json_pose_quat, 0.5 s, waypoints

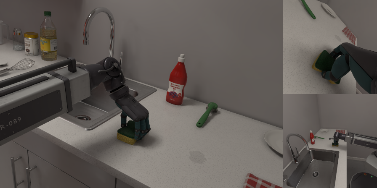R 562 285 927, 0 0 -100, 82 -57 0, 46, tips 16 13 123, 21 75 123, 4 73 124, -12 69 120, -28 69 108. Camera 361 -410 1387, 26 88 -40, 97 -24 11
{"arm": {"position": [0.562, 0.285, 0.927], "rotation": [0.000, 0.885, 0.466, -0.002], "gripper": 0.046, "thumb": [0.016, 0.013, 0.123], "index": [0.021, 0.075, 0.123], "middle": [0.004, 0.073, 0.124], "ring": [-0.012, 0.069, 0.120], "little": [-0.028, 0.069, 0.108]}}

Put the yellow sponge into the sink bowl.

{"arm": {"position": [0.539, 0.253, 0.926], "rotation": [0.000, 0.885, 0.466, -0.001], "gripper": 0.031, "thumb": [0.015, 0.017, 0.122], "index": [0.021, 0.072, 0.123], "middle": [0.004, 0.071, 0.123], "ring": [-0.012, 0.066, 0.119]}}
